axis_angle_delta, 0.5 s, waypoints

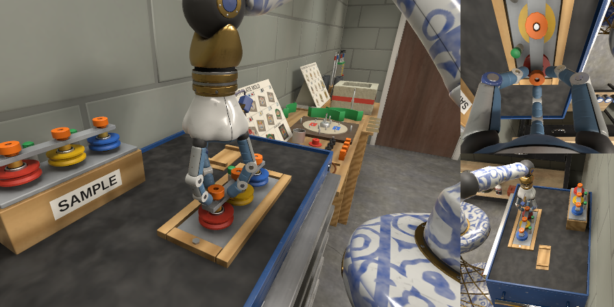R 428 132 76, 0 0 -100, -86 51 0, 33, tips 0 -25 146, 21 12 146, -21 12 146. Base. Camera 236 433 295, 44 -80 -41, -87 -49 1

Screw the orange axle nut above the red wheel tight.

position: 0.0 0.0 0.0; rotation: 0.00 0.00 1.00 68.0; gripper: 3.3; index: 0.0 0.0 0.0; middle: 0.0 0.0 0.0
base: 0.0 0.0 0.0
